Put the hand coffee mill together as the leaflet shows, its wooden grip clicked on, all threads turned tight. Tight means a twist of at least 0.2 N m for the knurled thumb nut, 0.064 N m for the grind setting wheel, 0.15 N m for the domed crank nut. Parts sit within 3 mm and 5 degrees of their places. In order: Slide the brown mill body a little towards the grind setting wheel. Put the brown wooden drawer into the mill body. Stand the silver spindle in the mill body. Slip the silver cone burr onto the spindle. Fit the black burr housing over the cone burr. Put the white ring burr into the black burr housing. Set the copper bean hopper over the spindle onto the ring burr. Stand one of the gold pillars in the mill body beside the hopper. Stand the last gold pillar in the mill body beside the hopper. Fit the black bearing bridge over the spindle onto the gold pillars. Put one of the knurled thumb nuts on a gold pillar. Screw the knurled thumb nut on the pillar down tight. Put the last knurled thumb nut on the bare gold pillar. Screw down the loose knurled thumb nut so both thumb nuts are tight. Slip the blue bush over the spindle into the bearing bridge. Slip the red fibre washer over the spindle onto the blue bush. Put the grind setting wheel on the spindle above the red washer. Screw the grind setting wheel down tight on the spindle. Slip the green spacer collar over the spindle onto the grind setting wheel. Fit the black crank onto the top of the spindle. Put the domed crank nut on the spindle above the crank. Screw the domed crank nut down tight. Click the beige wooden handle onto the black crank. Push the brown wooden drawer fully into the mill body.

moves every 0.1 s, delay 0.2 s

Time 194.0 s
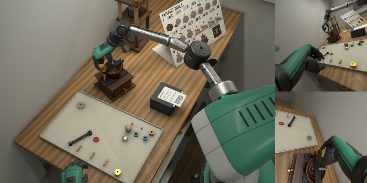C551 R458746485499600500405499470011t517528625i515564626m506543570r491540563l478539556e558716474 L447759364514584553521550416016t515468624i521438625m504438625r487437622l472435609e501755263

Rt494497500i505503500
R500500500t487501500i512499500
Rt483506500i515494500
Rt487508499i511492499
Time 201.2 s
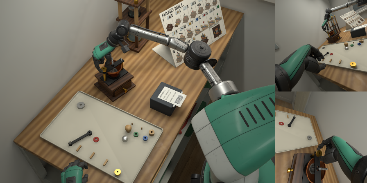C551 R458746484499600500405499470007t507530625i524561626m506543570r491540563l478539556e558717474 L447759364514584553521550416016t515468624i521438625m504438625r487437622l472435609e501755263

Rt511512496i495489496
Rt509513496
Rt504500500i497501500
Rt503497500i498504500
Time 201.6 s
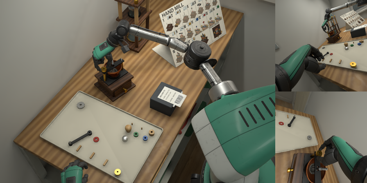C551 R458746485499600500405499470010t515528625i516563625m506543570r491540563l478539556e558717474 L447759364514584553521550416016t515468624i521438625m504438625r487437622l472435609e501755263

Rt502496500i499505500
Rt499497500i501504500
Rt492499500i508501500
Rt485503500i513497500
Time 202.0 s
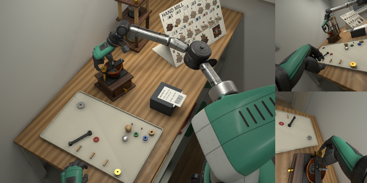C551 R458746484499600500405499470016t517524625i515567626m506543570r491540563l478539556e558717474 L447759364514584553521550416016t515468624i521438625m504438625r487437622l472435609e501755263

Rt484507500i515493500
Rt490508499i509492499
Rt500510499i501491498
Rt508512499i494488497
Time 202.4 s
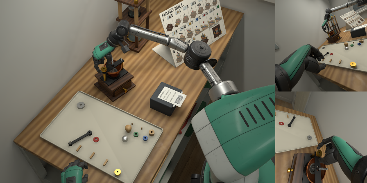C551 R458746484499600500405499470006t499531624i532560625m506543570r491540563l478539556e558717474 L447759364514584553521550416016t515468624i521438625m504438625r487437622l472435609e501755263

Rt510512499i493488497
Rt510507500i494491498
Rt511507499i494492497
Rt512507498i494492496
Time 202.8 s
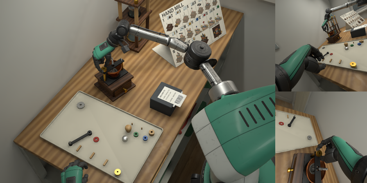C551 R458746484499600500405499470002t503533625i528558626m506543570r491540563l478539556e558717474 L447759364514584553521550416016t515468624i521438625m504438625r487437622l472435609e501755263

Rt512508498i494492496
Rt512509497i494491496
Rt512511497i494491496
Rt511512496i494490496
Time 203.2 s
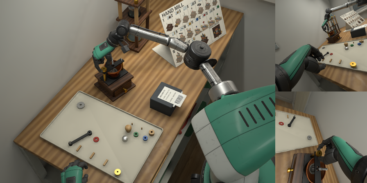C551 R458746484499600500405499470008t509529625i523561626m506543570r491540563l478539556e558717474 L447759364514584553521550416016t515468624i521438625m504438625r487437622l472435609e501755263

Rt510513496
hold
Rt503498499i498502500
Rt502495499i498505500
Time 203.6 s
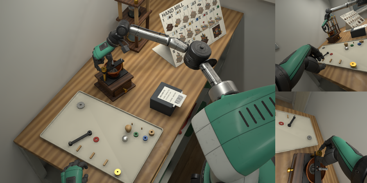C551 R458746485499600500405499470010t515528625i516563625m506543570r491540563l478539556e558717474 L447759364514584553521550416016t515468624i521438625m504438625r487437622l472435609e501755263

Rt501496500i499505500
Rt495498500i505503500
Rt487502500i511499500
Rt484506500i515494500
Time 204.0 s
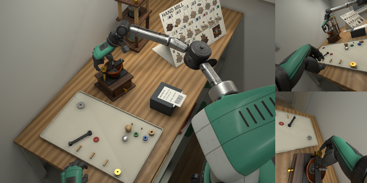C551 R458746484499600500405499470017t514524624i518568625m506543570r491540563l478539556e558717474 L447759364514584553521550416016t515468624i521438625m504438625r487437622l472435609e501755263

Rt487508500i511492500
Rt496509500i504491499
Rt505511500i496489498
Rt510513499i493488497
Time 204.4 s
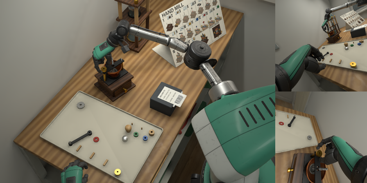C551 R458746484499600500405499470003t500533624i531559625m506543570r491540563l478539556e558717474 L447759364514584553521550416016t515468624i521438625m504438625r487437622l472435609e501755263

Rt511508499i494491497
Rt511507499
Rt511507499i494492497
Rt511508498i493492496
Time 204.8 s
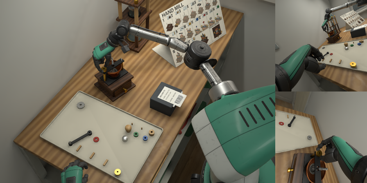C551 R458746484499600500405499470002t503533625i528558625m506543570r491540563l478539556e558717474 L447759364514584553521550416016t515468624i521438625m504438625r487437622l472435609e501755263

Rt512509497
Rt512510497i494491496
Rt512511496i495490496
Rt511512496i495489496
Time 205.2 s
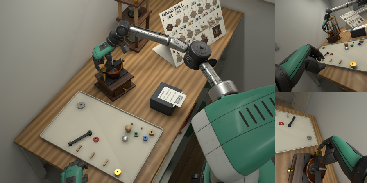C551 R458746484499600500405499470009t510529625i521562626m506543570r491540563l478539556e558717474 L447759364514584553521550416016t515468624i521438625m504438625r487437622l472435609e501755263

hold
Rt504500500i497501500
Rt502497500i499504500
Rt501496500i499505500
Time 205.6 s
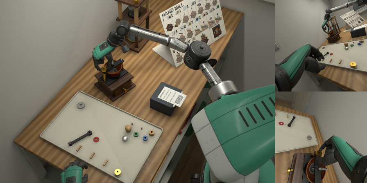C551 R458746485499600500405499470012t516527625i515564625m506543570r491540563l478539556e558717474 L447759364514584553521550416016t515468624i521438625m504438625r487437622l472435609e501755263

Rt497497500i502504500
R500500500t490499500i509501500
Rt485504500i514496500
Rt485507500i514493500
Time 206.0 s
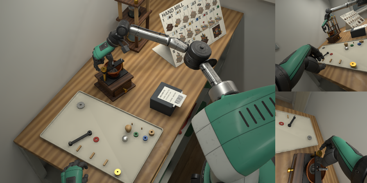C551 R458746484499600500405499470017t510524625i521568626m506543570r491540563l478539556e558717474 L447759364514584553521550416016t515468624i521438625m504438625r487437622l472435609e501755263

Rt492509499i507492499
Rt502511499i499490498
Rt509513499i494487497
Rt510512499i493488497
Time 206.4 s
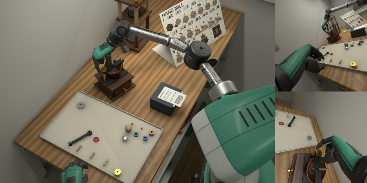C551 R458746484499600500405499470002t501534624i530558624m506543570r491540563l478539556e558717474 L447759364514584553521550416016t515468624i521438625m504438625r487437622l472435609e501755263

Rt511507500i495492498
Rt511507499i494492497
Rt512507498i494492496
Rt512508497i493492496
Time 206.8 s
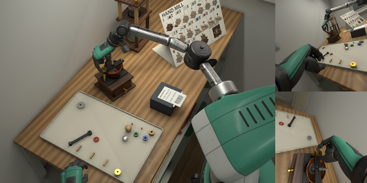C551 R458746484499600500405499470003t504532625i527559626m506543570r491540563l478539556e558717474 L447759364514584553521550416016t515468624i521438625m504438625r487437622l472435609e501755263

Rt512509497i493491496
Rt512511497i494490496
Rt511512496i495489496
Rt510513496
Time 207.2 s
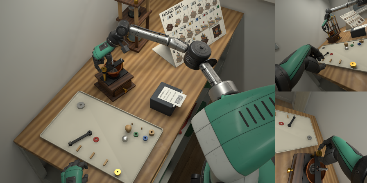C551 R458746484499600500405499470009t511528625i519562626m506543570r491540563l478539556e558717474 L447759364514584553521550416016t515468624i521438625m504438625r487437622l472435609e501755263

Rt508514496
Rt503498500i498503500
Rt502496500i499506500
Rt500496500i500505500
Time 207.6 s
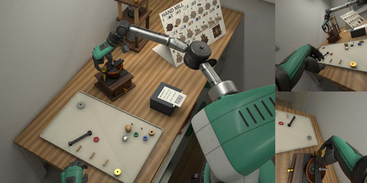C551 R458747485499600500405499470011t516527625i516563625m506543570r491540563l478539556e558717474 L447759364514584553521550416016t515468624i521438625m504438625r487437622l472435609e501755263

Rt493498500i506503500
Rt486502500i512498500
Rt484507500i515494500
Rt489508500i510492500
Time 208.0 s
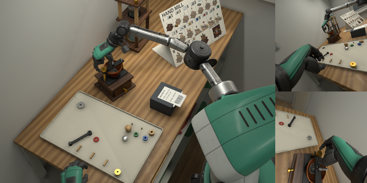C551 R458747484499600500405499470015t507525625i524567626m506543570r491540563l478539556e558717474 L447759364514584553521550416016t515468624i521438625m504438625r487437622l472435609e501755263

Rt498510499i502491499
Rt506512499i495488498
Rt510513498i493487496
Rt511507499i495491497
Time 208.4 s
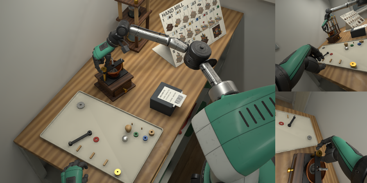C551 R458746484499600500405499470002t501534624i530558625m506543570r491540563l478539556e558717474 L447759364514584553521550416016t515468624i521438625m504438625r487437622l472435609e501755263

Ri495492497
Rt512507499i494492497
Rt511508498i493492496
Rt512509497i493492495
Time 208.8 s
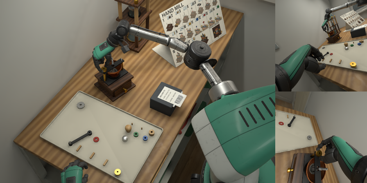C551 R458746484499600500405499470004t504532625i527558626m506543570r491540563l478539556e558717474 L447759364514584553521550416016t515468624i521438625m504438625r487437622l472435609e501755263

R501500500t512510497i493491496
Rt512511496i494490496
Rt511512496
hold
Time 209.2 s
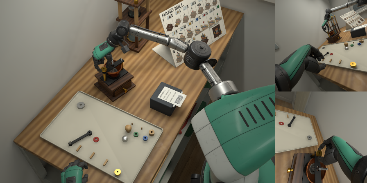C551 R458747484499600500405499470010t513528625i518563625m506543570r491540563l478539556e558717474 L447759364514584553521550416016t515468624i521438625m504438625r487437622l472435609e501755263

Rt503499500i498501500
Rt502496500i498505500
Rt501495500
Rt496497500i503503500
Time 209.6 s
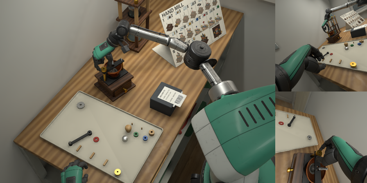C551 R458747484499600500405499470014t517526624i515566625m506543570r491540563l478539556e558717474 L447759364514584553521550416016t515468624i521438625m504438625r487437622l472435609e501755263

Rt488501500i510500500
Rt484505500i515495500
Rt486508500i514493500
Rt494509500i506492500
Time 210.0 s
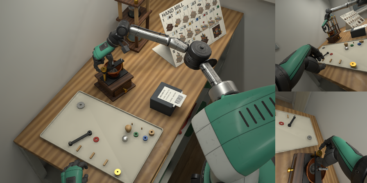C551 R458747484499600500405499470015t506525625i525566625m506543570r491540563l478539556e558717474 L447759364514584553521550416016t515468624i521438625m504438625r487437622l472435609e501755263

Rt504511499i498490498
Rt510513498i493487496
Rt511508499i493490497
hold
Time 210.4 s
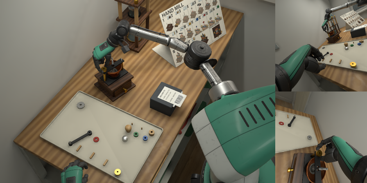C551 R458747484499600500405499470001t502535624i530557625m506543570r491540563l478539556e558717474 L447759364514584553521550416016t515468624i521438625m504438625r487437622l472435609e501755263

Rt511506499i494492497
Rt511508498i494491496
Rt511508498i493491496
Rt512510497
